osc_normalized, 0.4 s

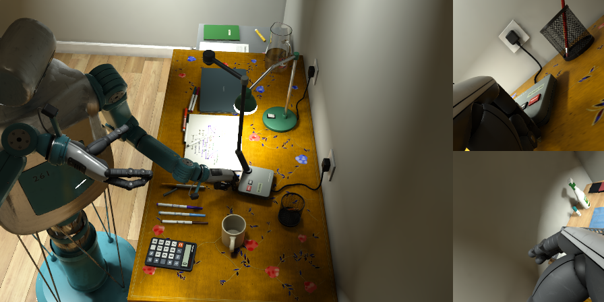R 442 86 1380, 14 97 -17, 92 -19 -34, 96, tips 15 -12 123, 21 106 124, 4 106 125. L 334 519 762, 21 37 -91, -45 -78 -43, 0, tips 21 -44 80, 17 -49 125, 6 -44 74. Camera 1013 -221 2091, -47 48 -74, 69 73 4

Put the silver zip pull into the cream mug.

[0.000, 0.000, 0.000, 0.000, 0.000, 0.000, -1.00, 0.000, 0.000, 0.000, 0.000, 0.000, 0.000, 0.000, 0.000, 0.000, 0.083, -0.145, -0.006, 0.000, 0.000, 0.000, 1.00, 0.000, 0.000, 0.000, 0.003, 0.006, -0.002, 0.000, 0.000, 0.000]
